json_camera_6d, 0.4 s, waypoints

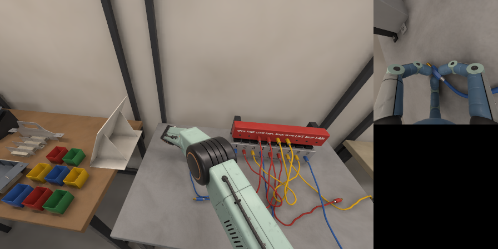R 74 166 872, 59 46 66, -75 63 23, 16, tips 0 -16 131, 15 6 130, -14 6 131. Base. Camera 1565, 0 -75 -66
{"arm": {"position": [0.074, 0.166, 0.872], "rotation": [0.304, 0.628, -0.716, -0.745, 0.625, 0.232], "gripper": 0.016, "thumb": [0.000, -0.016, 0.131], "index": [0.015, 0.006, 0.130], "middle": [-0.014, 0.006, 0.131]}, "base": [0.000, 0.000, 0.000]}

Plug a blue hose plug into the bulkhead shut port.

{"arm": {"position": [0.075, 0.160, 0.867], "rotation": [0.301, 0.626, -0.719, -0.742, 0.628, 0.237], "gripper": 0.000, "thumb": [0.000, -0.014, 0.130], "index": [0.010, 0.006, 0.129], "middle": [-0.010, 0.006, 0.129]}, "base": [0.000, 0.000, 0.000]}
